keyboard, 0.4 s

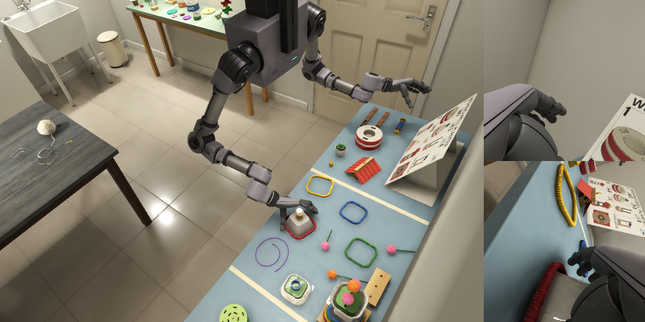R 82 1134 703, 34 76 -56, 88 -5 47, 96, tips 15 -28 115, 28 123 114, 5 119 117, -17 119 114, -42 113 95. L 672 959 1183, 59 51 -62, -79 22 -57, 96, tips 15 12 123, 26 -105 124, 5 -106 125, -16 -106 122, -40 -102 103. Base. Camera 1151, -9 73 68, 99 13 0

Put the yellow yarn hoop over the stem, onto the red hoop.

R> a2 r17 w4 x1 thumb 0 1 1 index 0 -2 1 little 0 -1 1
